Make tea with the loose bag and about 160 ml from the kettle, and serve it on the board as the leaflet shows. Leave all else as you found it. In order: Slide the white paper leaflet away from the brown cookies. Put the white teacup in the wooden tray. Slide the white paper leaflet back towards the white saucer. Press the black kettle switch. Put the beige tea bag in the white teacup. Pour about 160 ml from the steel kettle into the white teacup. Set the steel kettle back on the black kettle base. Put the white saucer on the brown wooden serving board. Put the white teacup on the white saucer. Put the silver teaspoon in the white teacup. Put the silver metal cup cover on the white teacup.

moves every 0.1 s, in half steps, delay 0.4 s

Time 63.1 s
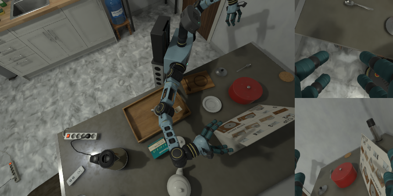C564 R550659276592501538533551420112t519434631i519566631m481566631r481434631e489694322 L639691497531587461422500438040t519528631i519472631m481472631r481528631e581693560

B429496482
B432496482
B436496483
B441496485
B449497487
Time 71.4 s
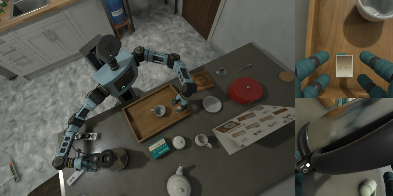C564 R382726246594534504531418451112t519434631i519566631m481566631r481434631e331727317 L526731338474595483445500584040t519528631i519472631m481472631r481528631e523699419

hold
hold
hold
L499506503
R499498503 L498514501
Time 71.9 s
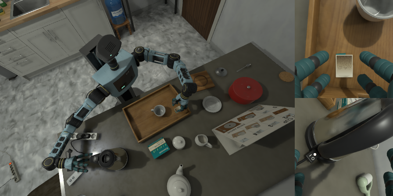C564 R373722245594534504531418451112t519434631i519566631m481566631r481434631e330724316 L526731338474595483445500584040t519528631i519472631m481472631r481528631e523699419

L497530502
L497544502500498500500
L495556503
L495562503
L495558503
L495552503
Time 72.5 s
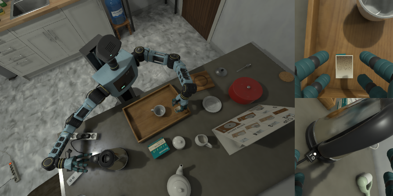C564 R372722245594534504531419451112t519434631i519566631m481566631r481434631e330724316 L525735338474595483445500584040t519528631i519472631m481472631r481528631e523701420

L497542502
L497534502
L499524503
L499516503
hold
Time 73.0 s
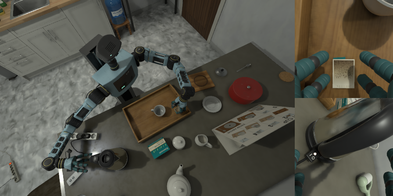C564 R372722245594534504531419451112t519434631i519566631m481566631r481434631e330724316 L524745338474595483445500583040t519528631i519472631m481472631r481528631e523706421

hold
hold
Lt500495500i500506500m500505500r500495500
hold
Lt500495500i500506500m500505500r500494500
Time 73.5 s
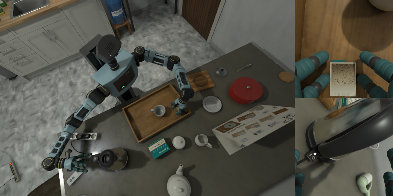C564 R372722245594534504531419451112t519434631i519566631m481566631r481434631e330724316 L524748338474595483445500583040t519528631i519472631m481472631r481528631e523708422

L499500503t500495500i500506500m500506500r500494500
Lt500495500i500506500m500506500r500494500
Lt500495500i500506500m500506500r500494500
Lt500495500i500506500m500506500r500494500
Lt500495500i500506500m500506500r500494500
Lt500495500i500506500m500506500r500494500
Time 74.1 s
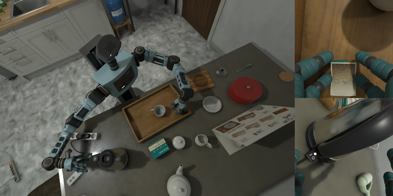C564 R372722245594534504531419451112t519434631i519566631m481566631r481434631e330724316 L524748338474595483445500583025t519521631i519480631m481477631r481522631e523708422

Lt500495500i500506500m500506500r500494500
Lt500495500i500506500m500507499r500493499
Lt500495500i500506500m500507499r500493499
Lt500495500i500506500m500506500r500493500
Lt500495500i500506500m500506500r500494500
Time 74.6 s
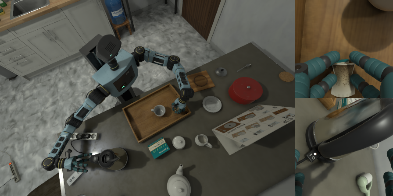C564 R372722245594534504531419451112t519434631i519566631m481566631r481434631e330724316 L524748338474595483445500583006t519512631i519490631m481484632r481515632e523708422

Lt500494499i500506499m500506499r500493499
Lt500493500m500508499r500492499
Lt500495499i500504498m500504498r500496498
Lt500490495i500517492m500517493r500483493
Lt500479488i500532480m500532481r500468481
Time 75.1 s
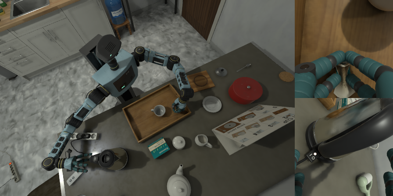C564 R372722245594534504531418451112t519434631i519566631m481566631r481434631e330724316 L524748338474595483445500583000t519507632i519495633m481488633r481510633e523707422

Lt500471480i500543464m500544467r500457466
Lt500469478i500545460m500546463r500455462
Lt500470478
Lm500545463
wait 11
R499498498505502501500t500503500i500497500m500496500r500504500 L498498501
R498498492512506504500t500512500i500488500m500488500r500512500 L498492501
R494500475523510507500t500512500r500512500 L500482500
R490500460532516511500t500511500i500489500m500490500r500511500 L501470502e501482502
R485500441542520512500t500511500i500490500m500490500r500511500 L499452503
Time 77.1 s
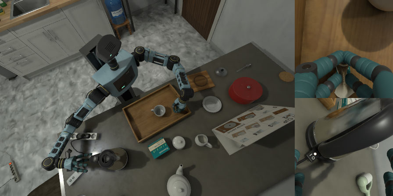C564 R372722245594534504531419451112t519434631i519565631m481566631r481434631e330724316 L524748338475595483445500583000t519504631i519495633m481490632r481509632e523707422

R484500430550524514500t500511500i500489500m500490500r500511500 L499436503
R484500435555526514500t500511500i500490500m500490500r500511500 L499414503
R486500450558528512500t500511500i500490500m500490500r500511500 L499400503
R490500483557530510500t500511500i500489500m500490500r500511500 L499388503
R493500519558530507500t500505500i500489500m500490500r500510500 L498382504500498500500
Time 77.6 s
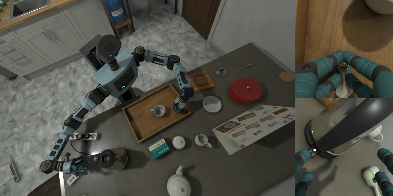C564 R371722239592538503531431435081t519452631i519549632m481550632r481451632e332716309 L524743338474595483445500583000t519504631i519495633m481490632r481509632e523704421

R497502553557528505500t500505499i500496499m500491499r500504499 L492386507500494500500
R499502580558526503500i500496499m500495499r500504499e463562567 L484392512500488500500e494448494
R501502591555524502500i500496499m500497499r500504499 L470406520500476500500e501458513
R502500588549522501500t500508499i500486498m500489498r500513498 L457418529500464500500e507468526
R500500570539518500500t500503500i500496500m500495500r500504500 L438428537500452500500e511476538
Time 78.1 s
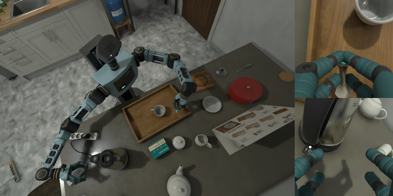C564 R369723234590543503519466408051t519467631i519534631m481534632r481467631e333712307 L524722338474595483444500583000t519504631i519495633m481490632r481509632e522695418

R499498549529512499500t500498501i500502501m500501501r500497501 L426432544498444501500e512480544
R499500529520506498500i500506501r500494501 L418436547498438501500e510474543
L415440549499436503500
Rm500502500 L418456547501434502500m500545462
L422476545501436502500
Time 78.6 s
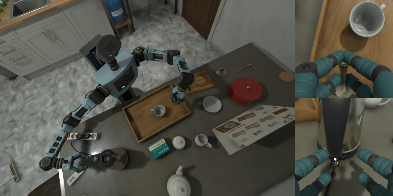C564 R369724248590544503505496400039t519472631i519527631m481527631r481473631e327721319 L516706343480595477426501568000t519504631i519495633m481490632r481508632e523689423

L433512540501436502500
L443542534501438502500
L457570526499444503500
L469582519499454503500
L480574514499466503500
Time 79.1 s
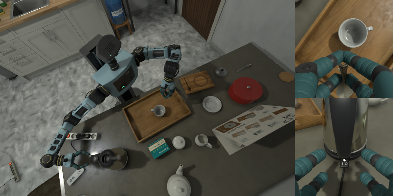C564 R369724249590543504504501400046t519469631i519531631m481531631r481469631e326722320 L501699350491595470405501532000t519504631i519495633m481490632r481508632e524685430

L489560509501478502500
L494536506500486500500
hold
hold
hold
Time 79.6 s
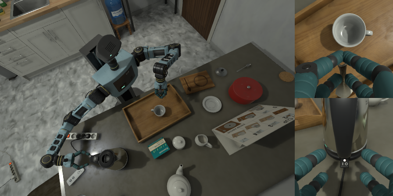C564 R369724249590543504505500400046t519469631i519531631m481531631r481469631e326722320 L496712354499595469400500503000t519504631i519495633m481490632r481508632e526689435

hold
hold
hold
hold
hold
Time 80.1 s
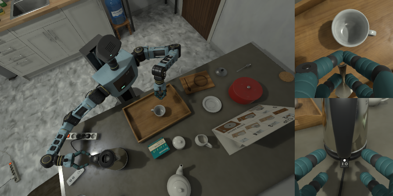C564 R369724249590543504505500400046t519469631i519531631m481531631r481469631e326722320 L495714354501595469400500500000t519504631i519495633m481490632r481508632e526690435

hold
hold
hold
hold
hold
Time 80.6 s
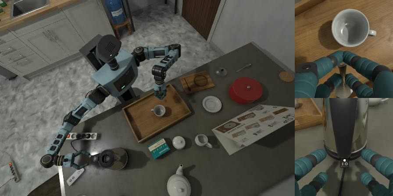C564 R369724249590543504505500400046t519469631i519531631m481531631r481469631e326722320 L495714354500595469400500500000t519504631i519495633m481490632r481508632e526690435

hold
hold
hold
hold
hold
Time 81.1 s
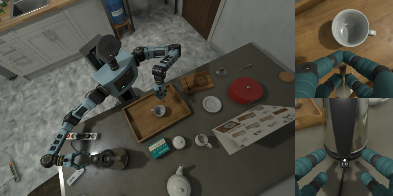C564 R369724249590543504505500400046t519469631i519531631m481531631r481469631e326722320 L495714354500595469400500500000t519504631i519495633m481490632r481508632e526690435

hold
hold
hold
hold
hold
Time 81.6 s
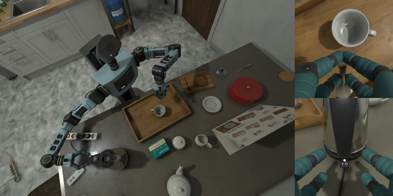C564 R369724249590543504505500400046t519469631i519531631m481531631r481469631e326722320 L495714354500595469400500500000t519504631i519495633m481490632r481508632e526690435

hold
hold
hold
hold
hold
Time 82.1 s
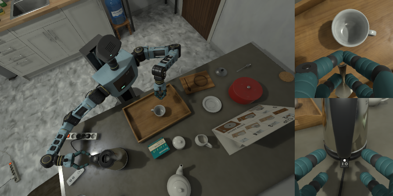C564 R369724249590543504505500400046t519469631i519531631m481531631r481469631e326722320 L495714354500595469400500500000t519504631i519495633m481490632r481508632e526690435

hold
hold
hold
hold
hold
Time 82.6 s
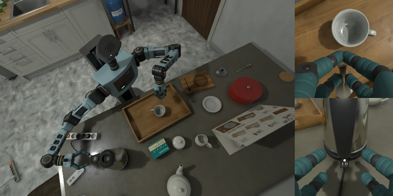C564 R369724249590543504505500400046t519469631i519531631m481531631r481469631e326722320 L495714354500595469400500500000t519504631i519495633m481490632r481508632e526690435

hold
hold
hold
hold
hold
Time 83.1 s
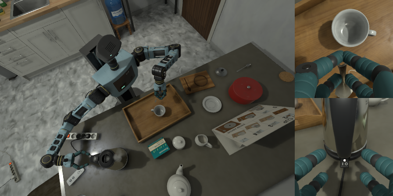C564 R369724249590543504505500400046t519469631i519531631m481531631r481469631e326722320 L495714354500595469400500500000t519504631i519495633m481490632r481508632e526690435

hold
hold
hold
hold
hold
